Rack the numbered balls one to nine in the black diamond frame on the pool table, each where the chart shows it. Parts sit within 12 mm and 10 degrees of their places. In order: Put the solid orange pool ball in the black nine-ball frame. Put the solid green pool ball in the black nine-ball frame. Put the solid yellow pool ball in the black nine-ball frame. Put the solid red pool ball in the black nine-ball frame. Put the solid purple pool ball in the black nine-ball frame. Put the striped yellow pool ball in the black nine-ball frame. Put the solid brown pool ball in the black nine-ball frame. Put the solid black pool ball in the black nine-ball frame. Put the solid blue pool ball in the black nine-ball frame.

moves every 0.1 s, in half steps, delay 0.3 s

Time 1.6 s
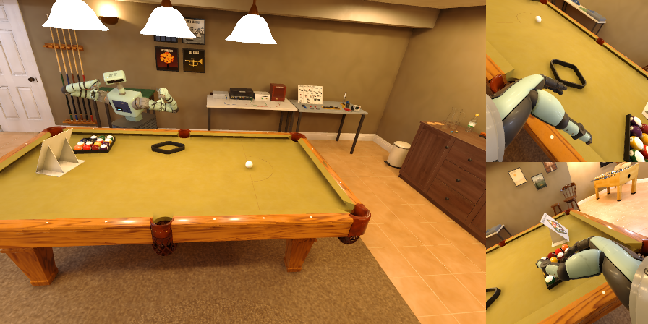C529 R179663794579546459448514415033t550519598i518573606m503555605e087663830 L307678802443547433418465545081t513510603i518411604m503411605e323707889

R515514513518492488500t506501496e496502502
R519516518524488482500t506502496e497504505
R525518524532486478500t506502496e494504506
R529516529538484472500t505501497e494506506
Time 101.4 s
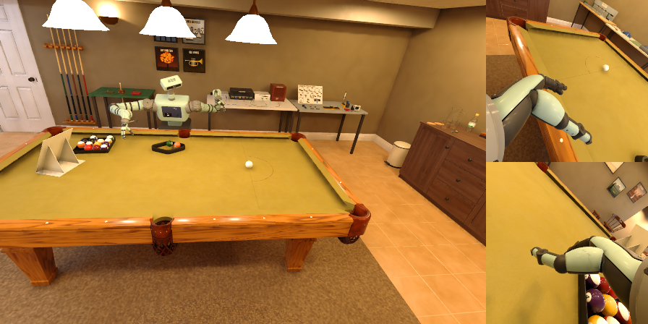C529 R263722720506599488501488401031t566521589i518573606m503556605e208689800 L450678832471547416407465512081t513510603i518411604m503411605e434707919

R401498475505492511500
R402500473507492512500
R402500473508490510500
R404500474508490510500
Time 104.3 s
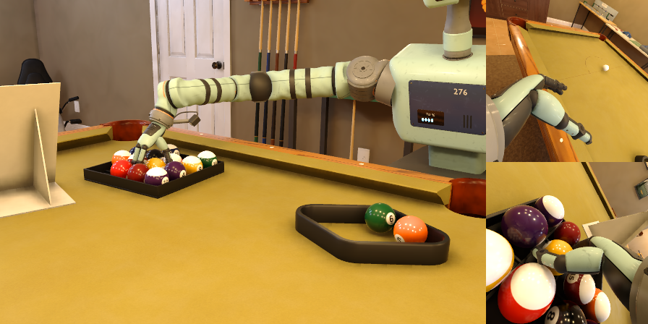C516 R441590551492599510441503419031t566521589i518573606m503556605e513546613 L699529457419547465446465576081t513510603i518411604m503411605e753558528

hold
Rt493504505i500495500m500496500
Rt493503505
Rt493503505m500497500
Rt492504504i500496500
R502500501t492506504i500496500
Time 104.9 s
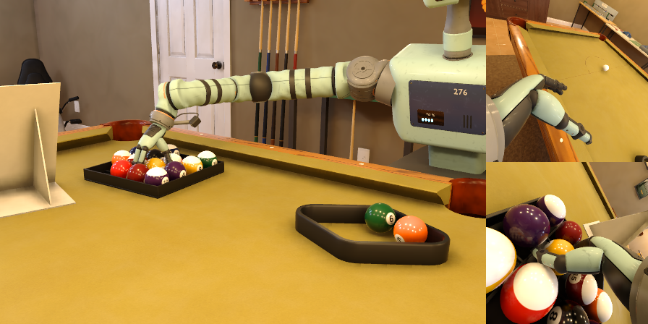C516 R441590551492599510441503419031t566521590i518573606m503556605e513546613 L699529457419547465446465576081t513510603i518411604m503411605e753558528

Rt491506503i500495499m500498499
Rt492506503i500494500
Rm501496498
Rt496507501i501494500m501495498
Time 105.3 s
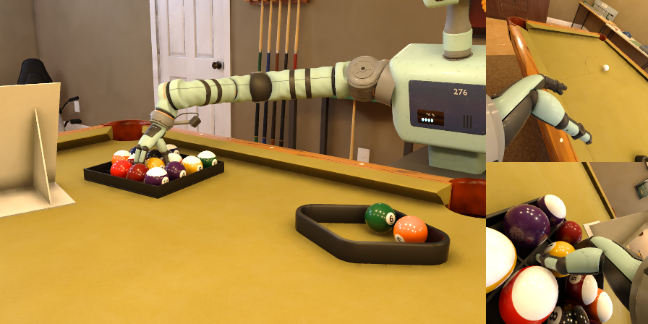C516 R441590551492599510441503419027t557522596i518570606m503554606e513546613 L699529457419547465446465576081t513510603i518411604m503411605e753558528

hold
hold
hold
hold
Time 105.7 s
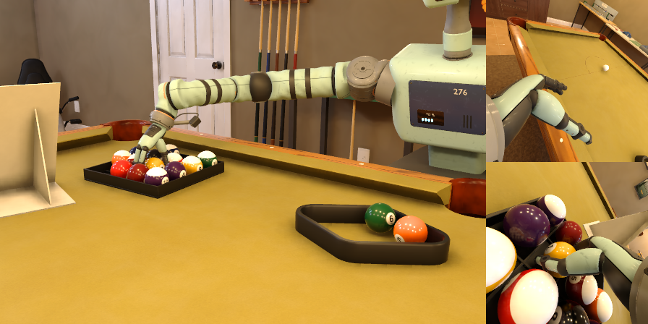C516 R441590551492599510441503419029t555521598i518570606m503554606e513546613 L699529457419547465446465576081t513510603i518411604m503411605e753558528

hold
hold
hold
hold
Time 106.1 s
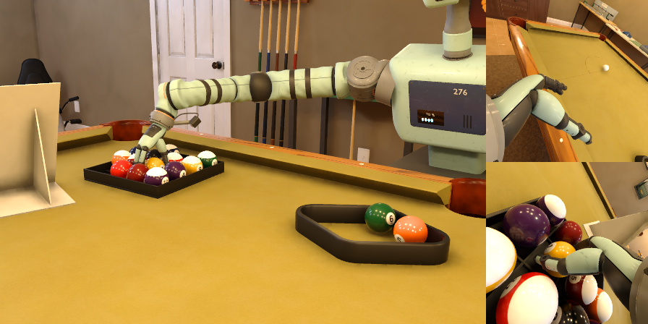C516 R441590551492599510441503419028t556521597i518569606m503553606e513546613 L699529457419547465446465576081t513510603i518411604m503411605e753558528

hold
hold
hold
hold
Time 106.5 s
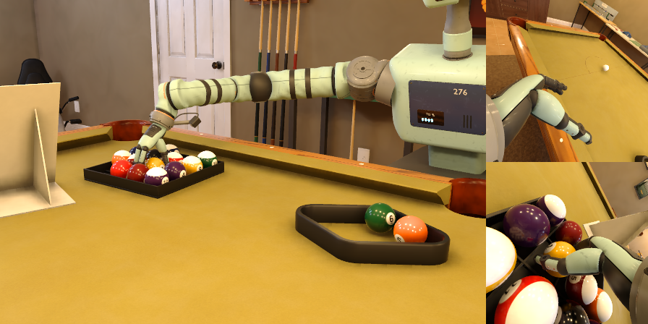C516 R441590551492599510441503419028t556521597i518569606m503553606e513546613 L699529457419547465446465576081t513510603i518411604m503411605e753558528

R502484501
R502466501
R504444499
R511428493498498500500
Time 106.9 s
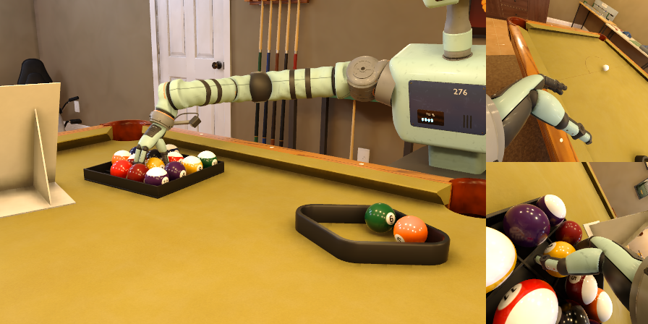C516 R441590551492599510441503419028t556521597i518569606m503553606e513546613 L699529457419547465446465576081t513510603i518411604m503411605e753558528

R534432477492498502500
R560444459486500503500
R575468445483498506500
R583488437483498504500
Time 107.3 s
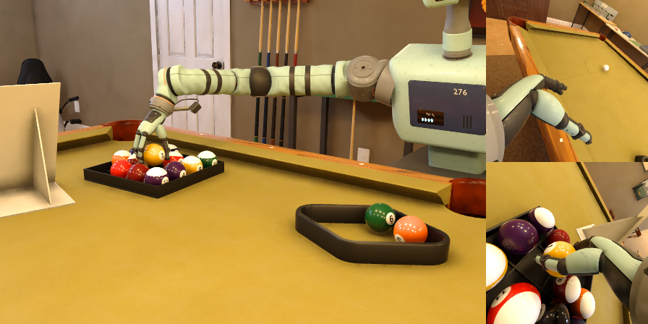C516 R441581550492599510441503419028t556521597i518569606m503553606e513541614 L699528457419547465446465576081t513510603i518411604m503411605e753558528

R587500436484498502500
R585502436484498504500
R585502436484496504500
R587502436486496501500
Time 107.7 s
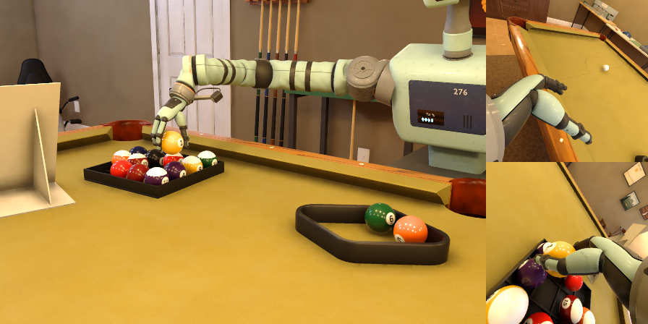C516 R457571538488599498442492419028t556521597i518569606m503553606e514537620 L700529457419547465446465576081t513510603i518411604m503411605e753558528

R587502436488496501500
R587502434488496501500
R585502436487498499500
R583502437489496498500
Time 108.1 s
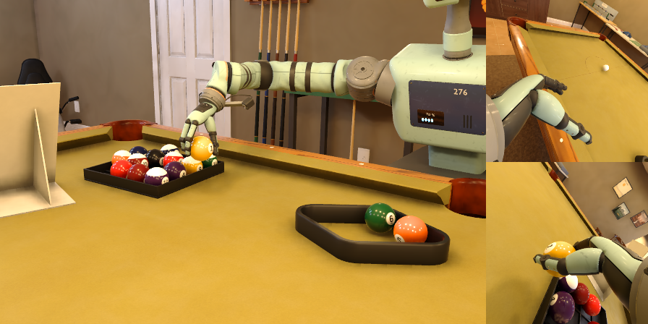C516 R475571523485598488444481419028t556521597i518569606m503553606e514539619 L699529457419547465446465576081t513510603i518411604m503411605e753558528

R583502437492496500500
R585502436493496498500
R585502436493496496500
R583502437493496496500e500522424
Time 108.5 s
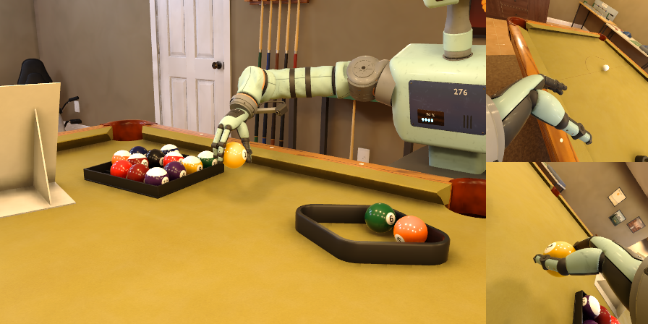C516 R492572510485597480446475420028t556521597i518569606m503553606e512546610 L699529456419547465446465576081t513510603i518411604m503411605e753558528

R585500436495494497500
R584500439497494495500
R584500439498496492500
R583502437500496492500
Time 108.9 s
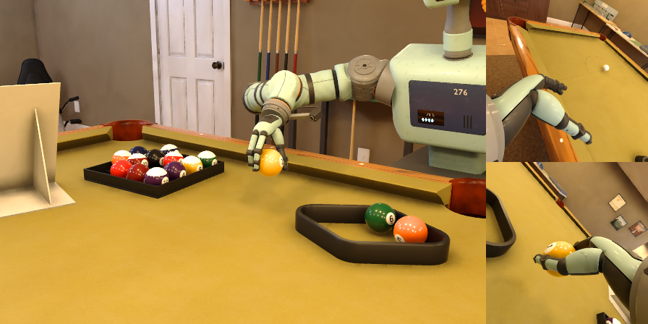C516 R513572493488596474447472420028t556521597i518569606m503553606e512552595 L700529456419547465446465576081t513510603i518411604m503411605e753558528

R583502437500496492500
R584502439500496492500
R584502439500496492500
R582502439502496489500
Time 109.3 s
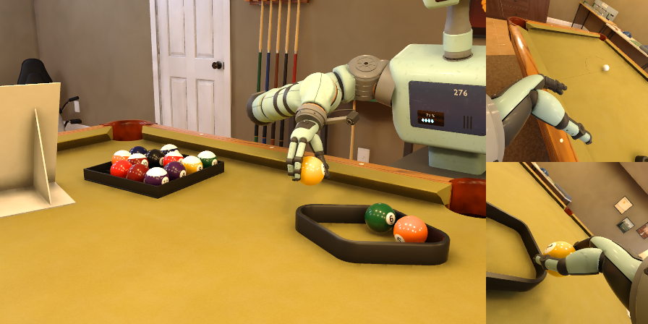C516 R529572481493596473449473418028t556521597i518569606m503553606e515557575 L700529456419547465446465576081t513510603i518411604m503411605e753558528

R584500439502496489500
R582500439502496489500
R580504440501498487500
R575510443502498489500e557488437
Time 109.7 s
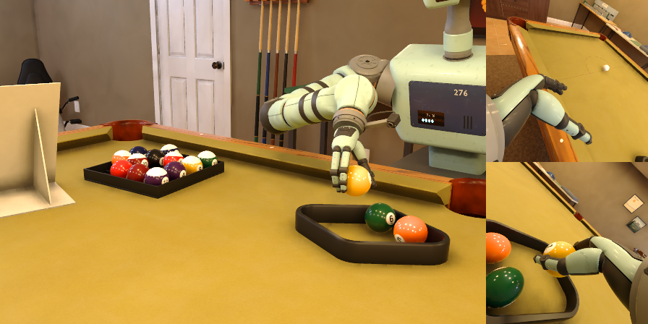C516 R550573464501597474450478416028t556521597i518569606m503553606e524558556 L700529456419547465446465576081t513510603i518411604m503411605e753558528

R561518454502498491500e548492453
R543524467501498494500e538500470
R523516484
hold
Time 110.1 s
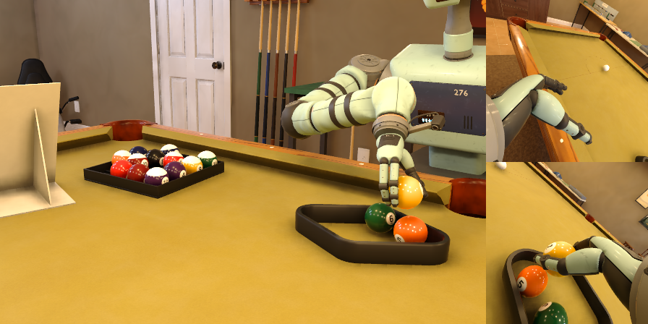C516 R566574452508597477450484415028t556521597i518569606m503553606e536557541 L700529456419547465446465576081t513510603i518411604m503411605e753558528

hold
hold
hold
hold
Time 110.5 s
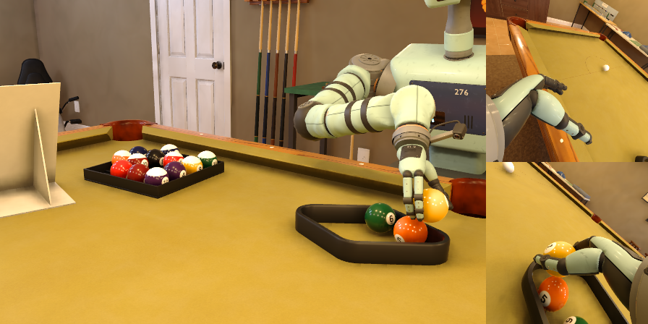C516 R575577445512597478450487414028t556521597i518569606m503553606e542557537 L700529456419547465446465576081t513510603i518411604m503411605e753558528

hold
R497500505
hold
hold
hold
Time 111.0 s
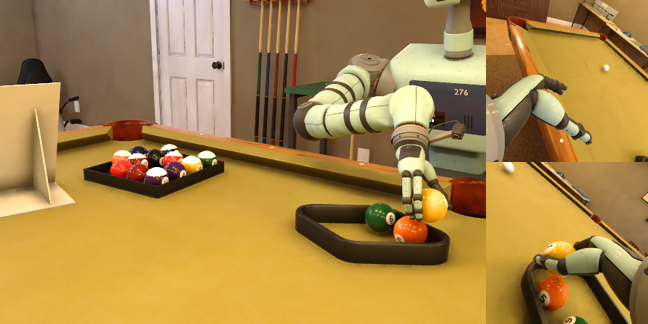C516 R575577445512597478450486414028t556521597i518569606m503553606e542557537 L700529456419547465446465576081t513510603i518411604m503411605e753558528

R500520502501500494500
R499540502502498489500
R499536502500498492500
R499524502
R500516502
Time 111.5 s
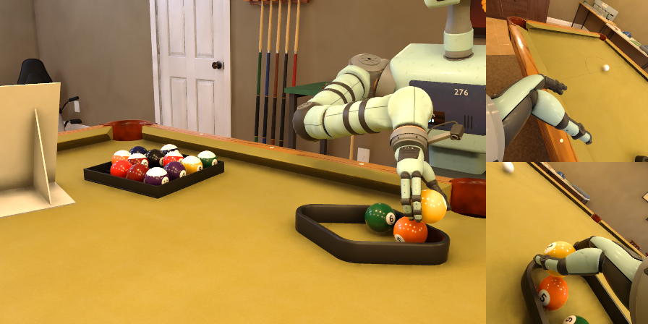C516 R574579445514597478450488414028t556521597i518569606m503553606e541558537 L700529456419547465446465576081t513510603i518411604m503411605e753558528

R500516502
R499518504
R499518504
R500510502
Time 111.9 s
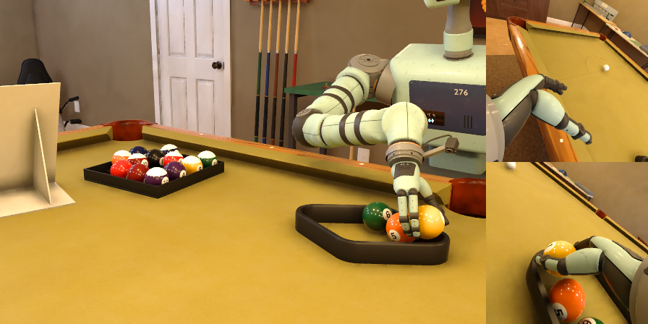C516 R574585445517596479450490414027t556521597i518569606m503552605e542562539 L700529456419547465446465576081t513510603i518411604m503411605e753558528

R500504502
hold
hold
Rt505495497i500504500m500503500
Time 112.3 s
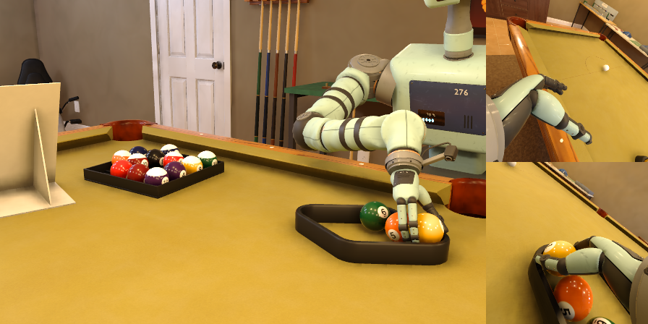C516 R574589445517596478450490414027t556521597i518569605m504552605e542564539 L700529456419547465446465576081t513510603i518411604m503411605e753558528

Ri500506500
Rt505495497i500506500
Rt505495496i500506499m500503499
Rt505498496
Rt505501497i500501500m500501500
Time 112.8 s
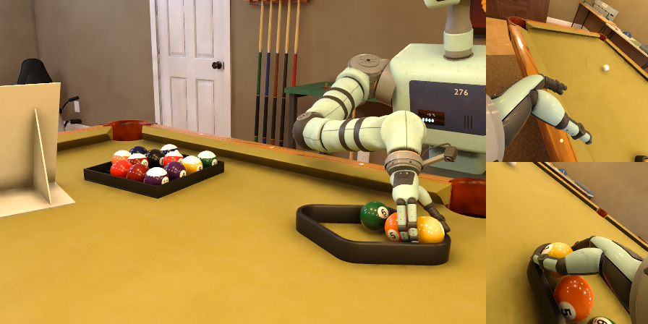C516 R574589445517596478450490414034t560517595i518572606m503555606e542564540 L700529456419547465446465576081t513510603i518411604m503411605e753558528

Rt505502497i500498500m500499500
Rt505502497i500496501
Rt504502497i500496501
Ri500498500m500499500
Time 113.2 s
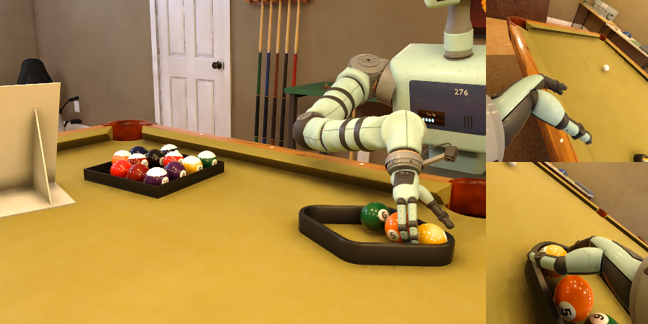C516 R574589445517596478450490414039t566515591i518576605m503557605e542564539 L700529456419547465446465576081t513510603i518411604m503411605e753558528

hold
hold
R493480506i500501500m500498501
R486456510m501497501
R472442519502504500500t499501501m500499500
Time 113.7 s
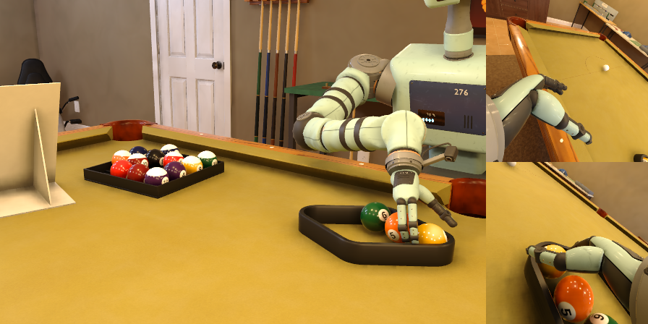C516 R574589445517596478450490414034t571517587i518572605m503556605e542564539 L700529456419547465446465576081t513510603i518411604m503411605e753558528

R458438531502506500500t497502502m500501500
R439454546501512498500t496503502
R421476558501518498500m500501500e448484548
R413492564501520498500t498502501
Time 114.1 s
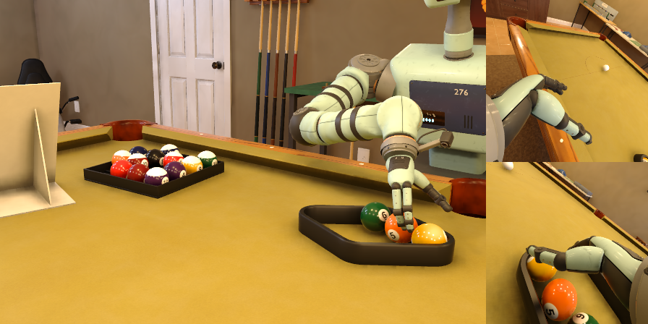C516 R571581447517596479449490415033t571518587i518573605m504554606e539560540 L700529456419547465446465576081t513510603i518411604m503411605e753558528

R411498567503522497500
R413502566503522497500t499501500
R413502564503522497500
R411502565503522497500
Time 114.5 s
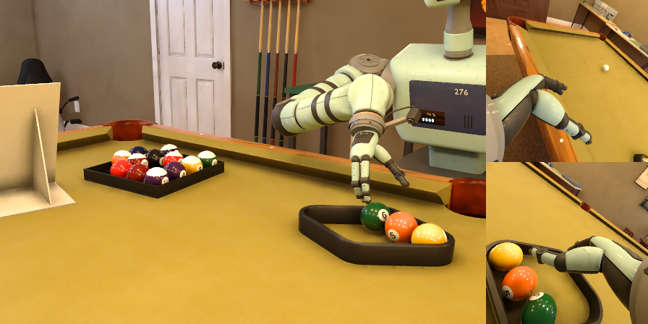C516 R555574459516596477439491421031t567521590i518573605m504555606e528557551 L700529456419547465446465576081t513510603i518411604m503411605e753558528

R411502567503520497500
R413502566503520497500
R413502564503522497500
R413502564503522497500
